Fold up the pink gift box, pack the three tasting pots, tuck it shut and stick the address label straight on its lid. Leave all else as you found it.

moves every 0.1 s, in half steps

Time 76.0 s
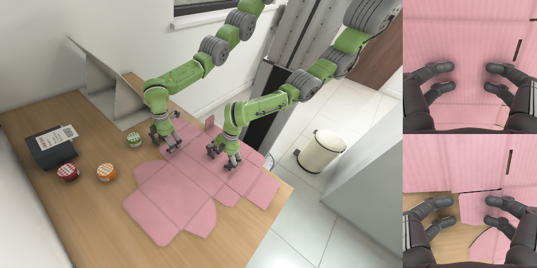C545 R482654376514598489576482438046t518469631i518530631m482530631r482469631e522575440 L539654364499600499577501436045t518531631i518469630m482469631r482531630e605583404

R514506485
R517506483 Lt500503502r500506504
R511506488
R506504492500500500500
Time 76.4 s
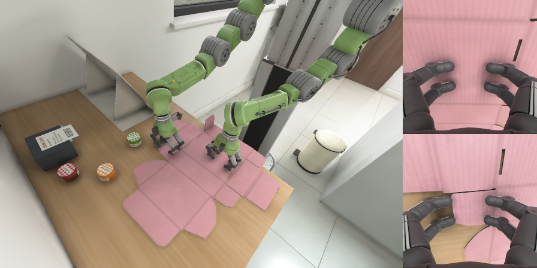C545 R484654375513599489576483438048t519467631i518530631m482530631r482468631e523575439 L539654364499600499577501436046t518531630i518469630m482469631r482532630e605583404

R505498493504500505500t500503500
R506490492508500509500
R508482491510500512500t500504499
R509478489513500515500t500505498r500503499 Lt501502502i500487504
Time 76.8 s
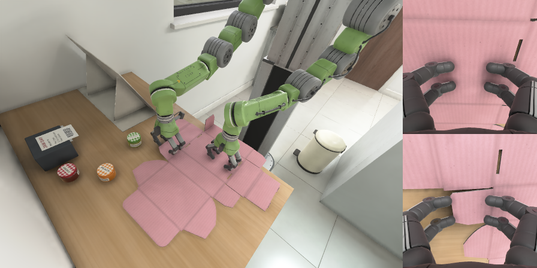C545 R484651374505600495577493437048t519466632i518530631m482530631r482467631e526575438 L539654364499600499577501436046t518531630i518469630m482469631r482532630e605583404

R514480488514500517500 Lr500505504
R515480487514500517500t500506498r500504499 Lt501502503i500487505
R517484486515500514500t500506498
R517488486513500512500t500507498
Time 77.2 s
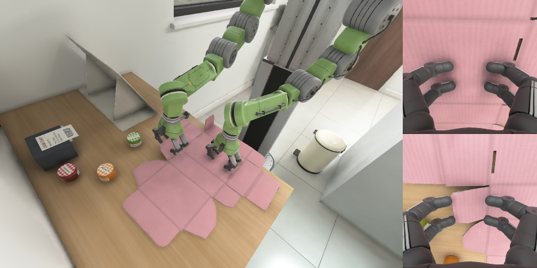C545 R486646373493600505577508437048t519466631i518530631m482530631r482468631e530574434 L539654364499600499577501436047t519531631i518468630m482469631r482532631e605583404

R515492487509500511500r500504499 Lm500497501r500504504
R511498491504500505500t500508498 Li500489505
R491504508490500485500r500505499 Lt500502503
R474514522475500468500t500508498 Lr500504504
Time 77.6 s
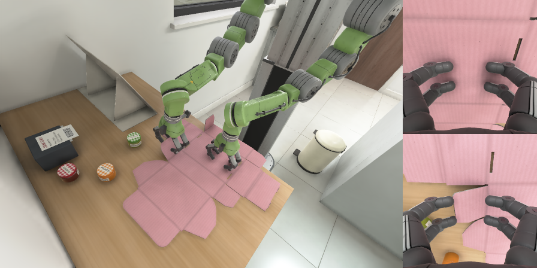C545 R486645373493600505577508437045t519469631i518531631m482531631r482470630e531573434 L539654364499600499577501436047t519531631i518468630m482468631r482532631e605583404

R467536526474502467500r500502500 L507534505t499502502i500490505m500498501r500504504
R470550520479502476500t500498501r500498501 Lt499503502r500504504
R485544510487500485500t500495501 Li500491505
R499524498494500492500t500495501 Lm500499501
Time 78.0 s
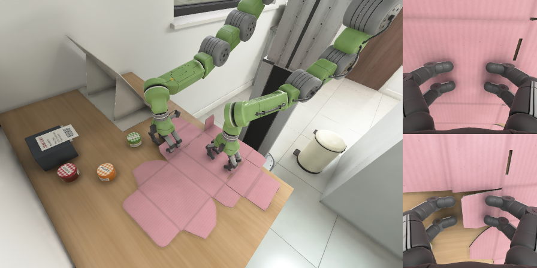C545 R482653376513599489576483438044t519471630i518531631m482531631r482470631e523575440 L539654364499600499577501436047t518531631i518468630m482468631r482532631e605583404

R511510488 Li500491505
R518506484r500499500 Lr500503504
R512502487
hold
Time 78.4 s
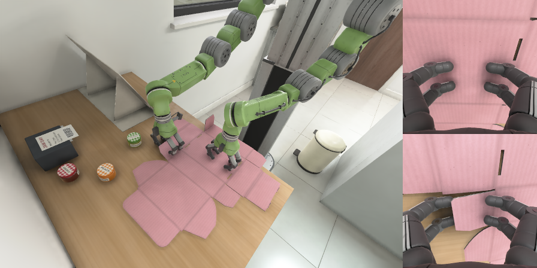C545 R484654374513599489576483437045t519469630i518531631m482531631r482469631e524575439 L539654364499600499577501436047t518531631i518468631m482468631r482532631e605583404

Lt500502502i500492505
hold
R499500498 Lm500499501r500502504
R502484496499500498500
R506468492497500497500 Lt500501502i500492505
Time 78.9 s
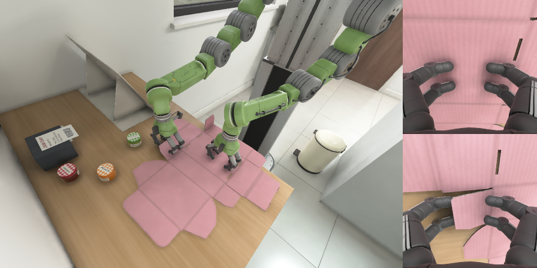C545 R485651374514598488576482437046t519469630i518531631m482531631r482469631e524576439 L539654364499600499577501436047t518531631i518468631m482469631r482532631e605583404

R514460488
R517460483
R523468478 Li500493505r500501504
R526478475 Lm500500501
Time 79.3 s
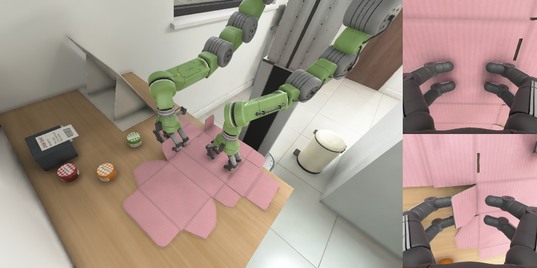C545 R488644371514598488576481438046t519469630i518531631m482531631r482469631e526575439 L539654364499600499577501436047t518531631i518468631m482469631r482532631e605583404

R526492475
R528502474
R536508469500500497500
R543512464497500497500 Lm500499500r500500503
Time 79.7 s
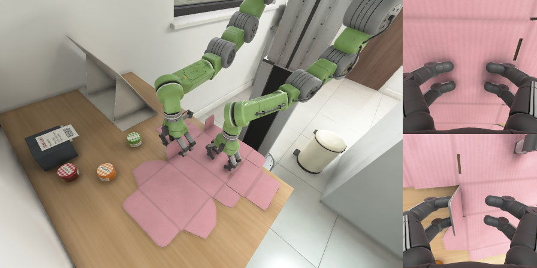C545 R496643365515598488576480438046t519469630i518531631m482531631r482469631e529575436 L539654364499600499577501436047t518531631i518468631m482469631r482532631e605583404

R538522465496500495500t500501500 Lt501500502m500499500
R532530470496500495500 Li500494505m500499500
R525532476496500495500 Lm500500501
R517530483t500501501 Lm500501500r500500503
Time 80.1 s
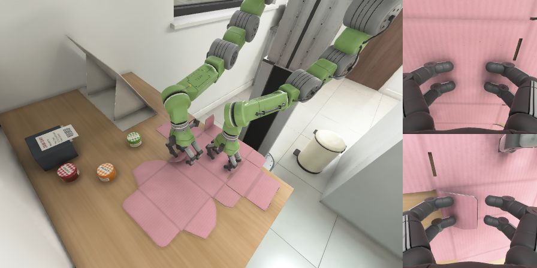C545 R503649359518597485575477438045t519469630i518531631m482531631r482469631e531575433 L539654364499600499577501436047t519531631i518468631m482469631r482532631e605583404

R511524488497500497500
R506518492 Lr500499503
R503512495t500499500 Lt500501502
Li500495505
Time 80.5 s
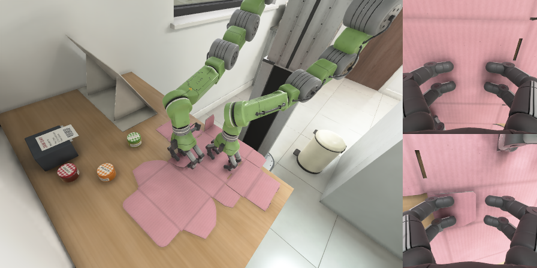C545 R504652358519597484575476439045t519469631i518531631m482531631r482469631e531574432 L539654364499600499577501436047t519531631i518468631m482469631r482532631e605583404

Rt500499500 Lt499501502
hold
R498502501
R492484507
R484462511 Lr500498503
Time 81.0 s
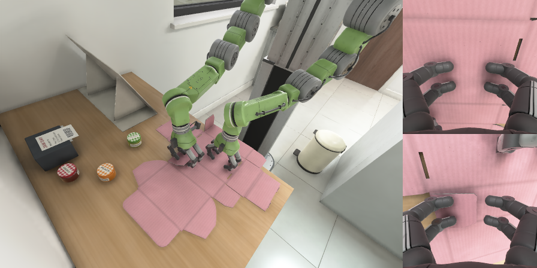C545 R504649359519597484575476438046t519469631i518531631m482531631r482469630e531575433 L539654364499600500577501436046t518530631i518468631m482469631r482532631e605583404

R472432519 Li500496505
R465416533
R458436562503500500500
R456474593504500502500
